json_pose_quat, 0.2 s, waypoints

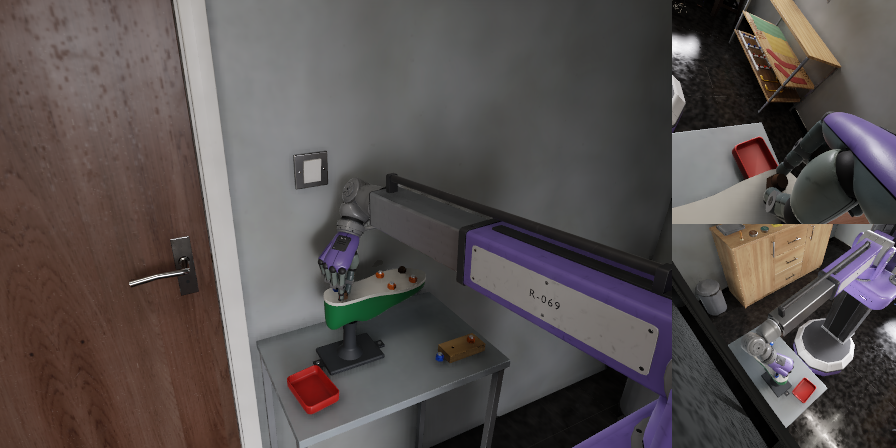R 709 116 207, 1 0 -100, -58 82 0, 0, tips 16 34 122, 16 64 122, 7 33 70, -8 29 64, -17 31 56. Base. Camera -53 488 755, 83 -39 -41, -43 -90 -2
{"arm": {"position": [0.709, 0.116, 0.207], "rotation": [0.004, -0.304, 0.953, 0.000], "gripper": 0.000, "thumb": [0.016, 0.034, 0.122], "index": [0.016, 0.064, 0.122], "middle": [0.007, 0.033, 0.070], "ring": [-0.008, 0.029, 0.064], "little": [-0.017, 0.031, 0.056]}, "base": [0.000, 0.000, 0.000]}

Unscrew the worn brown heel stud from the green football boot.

{"arm": {"position": [0.708, 0.116, 0.208], "rotation": [0.002, -0.310, 0.951, 0.001], "thumb": [0.015, 0.034, 0.121], "index": [0.016, 0.065, 0.122], "ring": [-0.008, 0.029, 0.065], "little": [-0.017, 0.031, 0.057]}}
